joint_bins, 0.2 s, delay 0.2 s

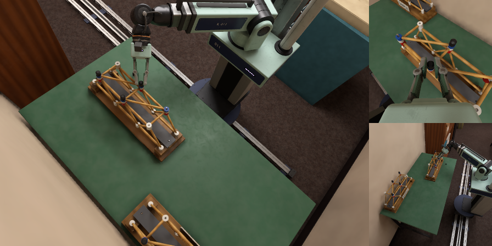R joints 30 98 15 15 -130 83 -74, 598 -113 229, 56 56 -62, 70 -71 0, 16. Torso joints 627. Base. Camera 904 271 1012, -35 -18 -92, -68 72 12

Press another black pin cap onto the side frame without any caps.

128 128 128 128 128 128 128 0 128 128 128 128
